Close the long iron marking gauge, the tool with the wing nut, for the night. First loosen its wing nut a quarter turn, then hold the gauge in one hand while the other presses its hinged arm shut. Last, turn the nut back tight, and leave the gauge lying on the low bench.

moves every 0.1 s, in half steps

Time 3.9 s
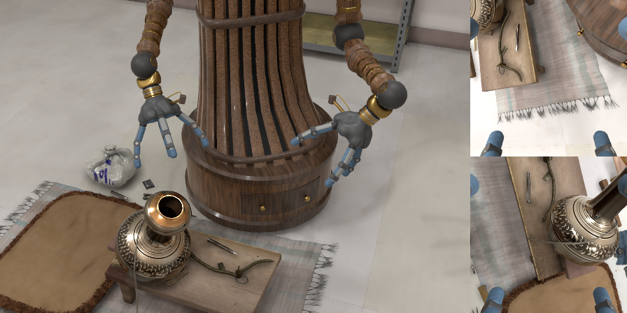C539 R449759582528579446405513470196t500390679i609500679m500609679r391500679e441668717 L565758573437577499490494599195t500610679i610500679m500390679r390500679e596708677

Lt500499500i499500500m500501500r501500500
R505502503498500499500t500506500i494500500m500494500r506500500 Lt500494500i494500500m500506500r506500500
R515504506494498499500t500512500i489500500m500489500r511500500 L498502499t500488500i488500500m500512500r512500500
R534510509486496497500t500511500i489500500m500489500r511500500 L496504498498498499500t500489500i488500500m500512500r512500500
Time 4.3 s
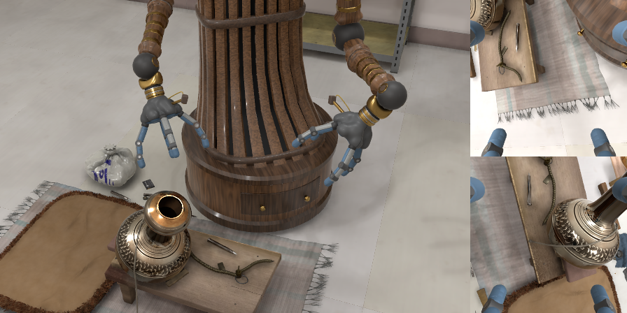C539 R452759582530577443406513469182t500399679i601500679m500601679r399500679e442668718 L565759573437577498490494599181t500601679i601500679m500399679r399500679e596708677

R553520510480494494500t500509500i489500500m500489500r511500500 L496506495496498498500t500491500i489500500m500511500r511500500
R568528509478494495500t500506500i489500500m500489500r511500500 L492508494496498500500t500494500i489500500m500511500r511500500
R579534501478492495500t500505500i489500500m500489500r511500500 L489510492494496499500t500495500i489500500m500511500r511500500
R583540485483488498500t500505500i489500500m500489500r511500500 L488514489493494496500t500495500i489500500m500511500r511500500
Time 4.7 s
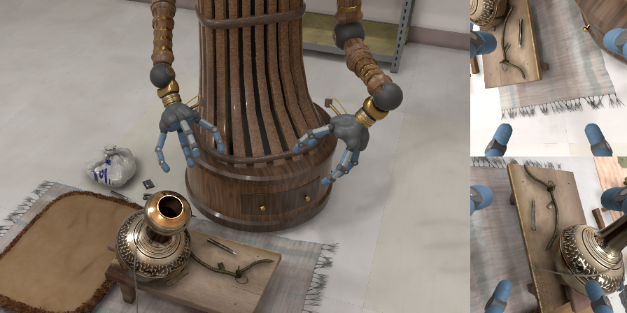C539 R468766582536566434408511461160t500408679i588500679m500588679r412500679e439665719 L563761571438578494488498599159t500592679i587500679m500413679r413500679e597708679

R578544469491488504500t500507500i489500500m500489500r511500500 L487516486493494496500t500493500i489500500m500511500r511500500
R572542454498488508500t500508500i489500500m500489500r511500500 L483518484492494498500t500492500i489500500m500511500r511500500
R565540442506488510500t500508500i489500500m500489500r511500500 L482520483492492498500t500491500i488500500m500512500r512500500
R556542432513488514500t500508500i489500500m500489500r511500500 L481522481490490497500t500491500i488500500m500512500r512500500
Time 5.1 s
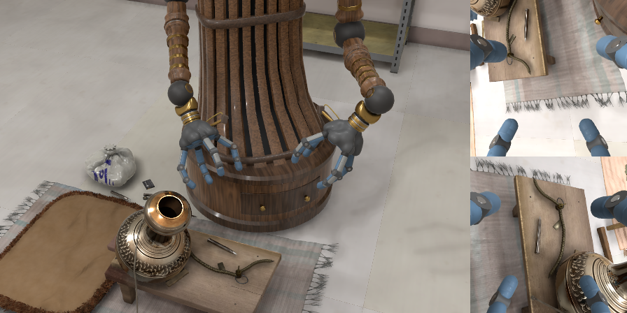C539 R484776571537568437412505453138t500417679i574500679m500574679r426500679e448678709 L559765567440579486482504598136t500582679i573500679m500427679r427500679e597707680

R547540425518488517500t500509500i489500500m500489500r511500500 L479524480488490496500t500491500i488500500m500512500r512500500
R539538421525490518500t500509500i488500500m500488500r512500500 L477526479487490495500t500491500i488500500m500512500r512500500
R532534418525492520500t500509500i488500500m500488500r512500500 L474528477487490495500t500491500i488500500m500512500r512500500
R527532419527492521500t500510500i488500500m500488500r512500500 L472530476487490495500t500490500i488500500m500512500r512500500
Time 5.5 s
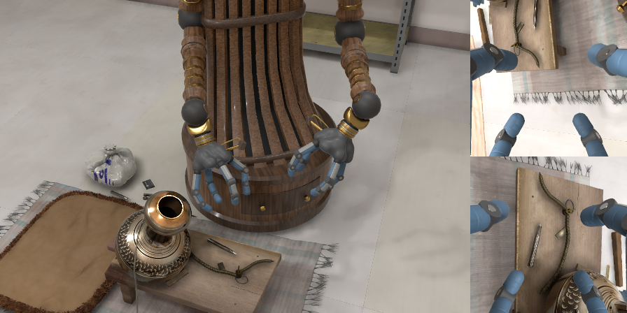C539 R492785554531583453415501447112t500429679i561500679m500561679r439500679e463695689 L554772562444579475476514596110t500570679i559500679m500441679r441500679e598707683

R523530422528492519500t500511500i487500500m500487500r513500500 L473530474484490496500t500488500i488500500m500512500r512500500
R521528423526492519500t500512500i487500500m500487500r513500500 L471532473484488496500t500488500i487500500m500513500r513500500
R518526423525494520500t500512500i487500500m500487500r513500500 L469534472485486494500t500488500i487500500m500513500r513500500
R515524424527494521500t500513500i487500500m500487500r513500500 L469534472483486493500t500487500i487500500m500513500r513500500
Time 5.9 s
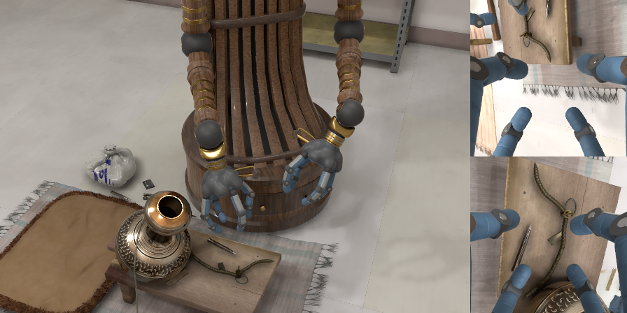C539 R496793537519594472418499442082t500444679i545500679m500545679r455500679e467706661 L547779555450577461468525591080t500555679i544500679m500456679r456500679e597707683

R514522426526494519500t500513499i487500499m500487499r513500499 L469534472483488493500t500487500i487500500m500513500r513500500
R513520432525496518500t500513499i487500499m500487499r513500499 L468536471483488493500t500487500i487500500m500513500r513500500
R510520438525496518500t500513500i487500500m500487500r513500500 L469536470482486495500t500487500i487500500m500513500r513500500
R507516445521496516500t500512500i493500500m500493500r507500500 L469536470482486495500t500487499i493500499m500507499r507500499
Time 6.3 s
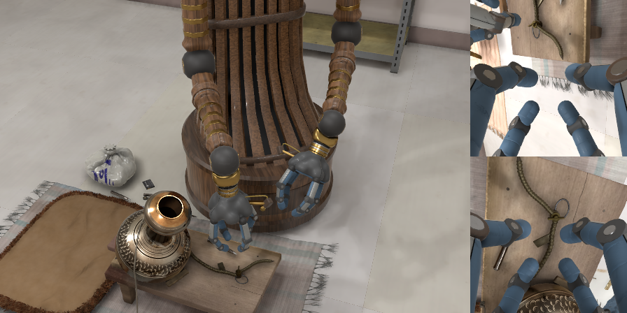C539 R498798522506599491421500439050t500460679i530500679m500530679r470500679e470709632 L540788547458574447461538584048t500538679i529500680m500471680r471500680e595707682

R506512454517496511500t500512500i495500500m500495500r505500500 L469536470483486493500t500487499i495500499m500505499r505500499
R506508467511498508500t500512500i497500500m500497500r503500500 L469534470485488494500t500496498i493500497m500507497r507500497
R502504479508498506500t500507497i486500494m500486494r514500494 L471532473485488494500t500489494i479500490m500521490r521500490
R501500489t500501500i498500500m500498500r502500500 L474526477487490495500t500497501i500500501m500500501r500500501
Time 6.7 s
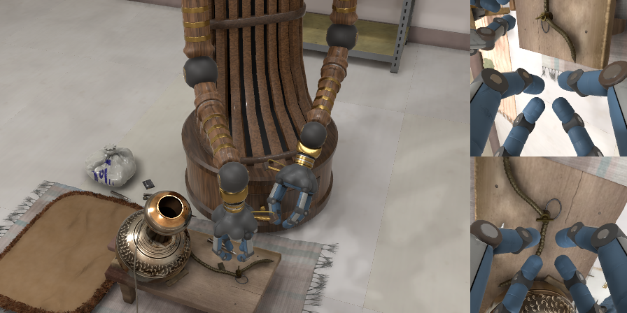C539 R498800516500600500422500438029t500473677i521500677m500521677r479500677e473707615 L534795541466569436456549575022t500526675i516500674m500484674r484500674e591708677

Rt500503499i496500498m500496498r504500498 L478522482488492496500t500500502i506500503
Rt500513495i487500493m500487493r513500493 L485516485492494498500t500502503m500489505r489500505
Rt500500501i504500502m500504502r496500502 L490510493496496498500t500499501
Rt500500501i499500500m500499500r501500500 L494504494496498498500
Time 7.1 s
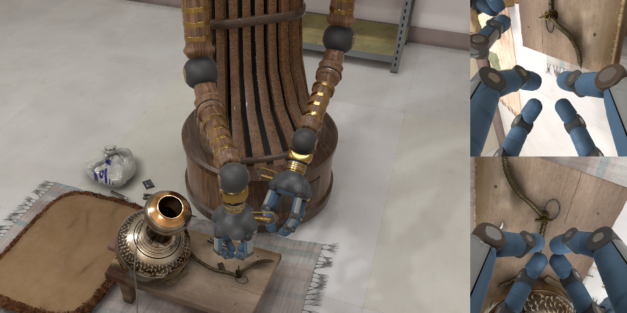C539 R499800516500600500422500438021t500478677i518500676m500518676r482500676e473706614 L531799537470566431454553571032t500526679i526500679m500474679r474500679e588708674

Rt500494504i511500505m500511505r489500505
Ri506500502
Rr495500502
Ri502500501m500502501
hold
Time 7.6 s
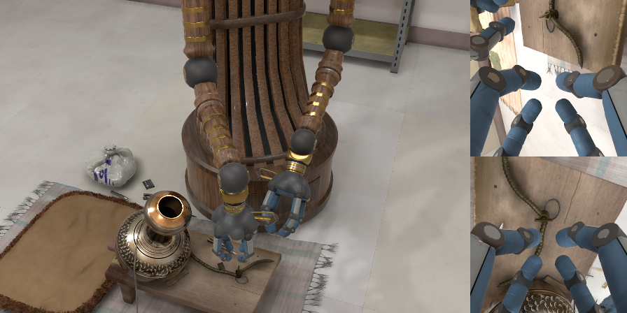C539 R499800516500600500422500438032t500474679i526500679m500526679r475500679e473707614 L531799537470565431454554571032t500526679i526500679m500474679r474500679e587708673

R500500500 L500500500
R500512500e502512496 L500510500e501512498
R500526500e502528496 L500526500e503530499
R501536503e501540498 L501538503e503540499
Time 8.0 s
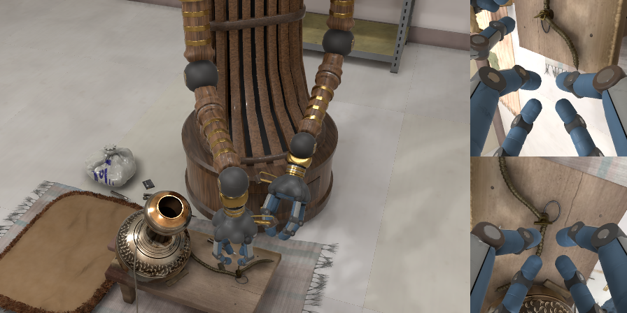C539 R499804516500600500422500438032t500474679i526500679m500526679r475500679e473709614 L531803537470566431454554571032t500526679i526500679m500474679r474500679e587712673

R501536503e501540498 L499536502e500540500
R500528500e501530498 L500526500e500532500
R500512500e502514496 L500512500e500516500
hold
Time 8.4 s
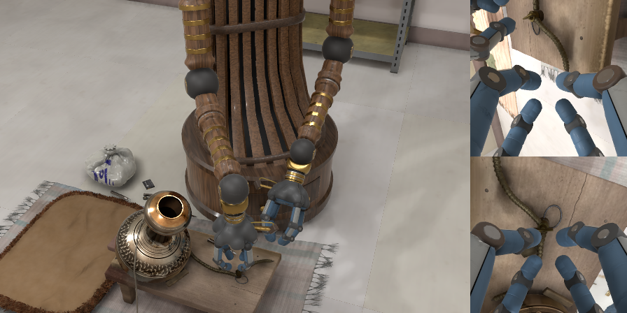C539 R499809516500600500422500438032t500474679i526500679m500526679r475500679e473716614 L531808537470565431454554571032t500526679i526500679m500474679r474500679e588718673

hold
hold
R500498500 L500498500
R502498501t500503499i497500500m500497500r502500500 Lt500497500i497500500m500503500r503500500
R505504507t500504498i496500498m500495498r504500498 L495504502t500495500i495500500m500505500r505500500
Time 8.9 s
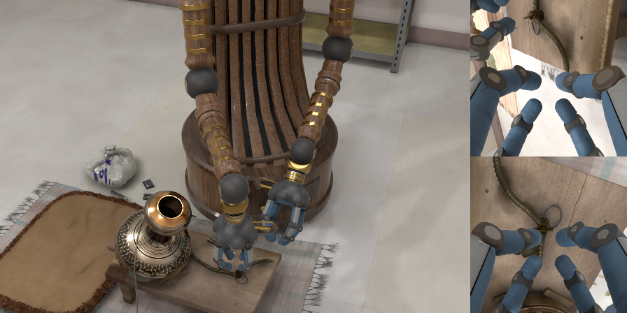C539 R499809516500600500422500438030t500476679i525500679m500525679r475500679e473716614 L531808537470565431454554571029t500524679i525500679m500475679r475500679e588718673

R509512509t500510496i487500494m500487494r513500494 L489510503t500495500i495500500m500505500r505500500
R507522508500502500500t500501500i498500499m500498499r502500499 L482516504t500495500i495500500m500505500r505500500
R505530507t500505497i491500496m500492496r508500496 L478522504t500495500i495500500m500505500r505500500
R503530504t500496503i505500504m500506504r494500504 L477524501t500495497i492500496m500508496r508500496
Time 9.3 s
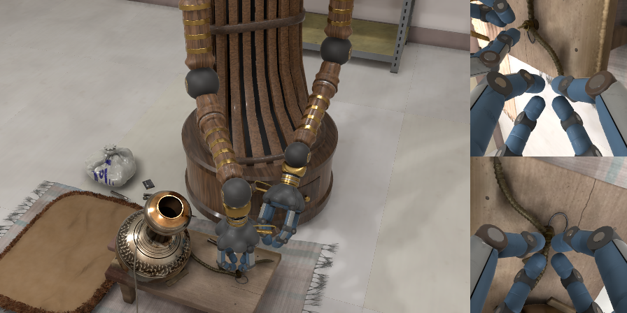C539 R500815518500600500421500438016t500481676i516500675m500517675r483500675e474716614 L526813538470565431454554571017t500517679i519500679m500481679r481500679e586718671

R502526501t500501500i499500500m500499500r501500500 L477524501t500498500i498500500m500503500r503500500
R500520500t500497502i505500503m500505503r495500503 L479526498i499500500
R500512500t500503501i498500502m500498502r501500502 L480524496
R500504500i499500502 L483520493
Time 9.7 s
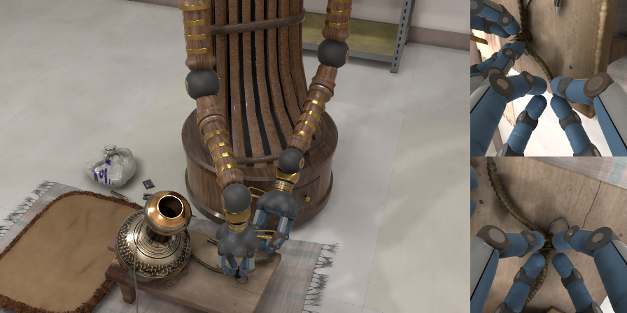C539 R500820517500600500421500438020t500480679i519500679m500520679r480500679e474716613 L522818537470565430454554570014t500516679i517500678m500483679r483500679e583718666

Rt500504501i496500501m500496501r503500501 L486520493
R501500503t500505500i494500500m500494500r505500500 L488516489
Rt500506500i494500500m500494500r505500500 L494512490
Rt500506500i494500500m500494500r505500500 L498506490
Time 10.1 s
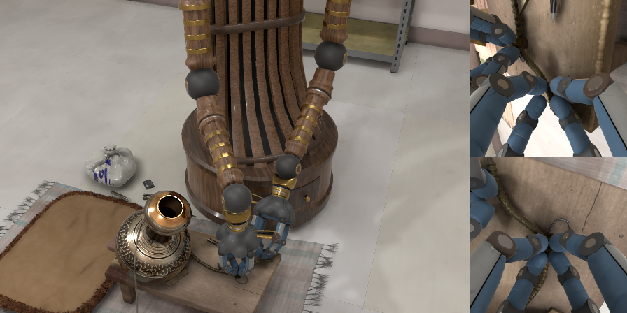C539 R501820518500600500421500438010t500486680i515500680m500515680r484500679e474716613 L520822535470565431454554571014t500516679i516500678m500483679r483500679e580718660

Rt500500499i499500499m500498499r506500500 L501502494
Rt500507496i489500494m500489494r510500495 L499500497
R500500500500496500500t500514491i479501486m501478486r519500487
R500500500500482500500t500518489i473501483m501473482r524499483
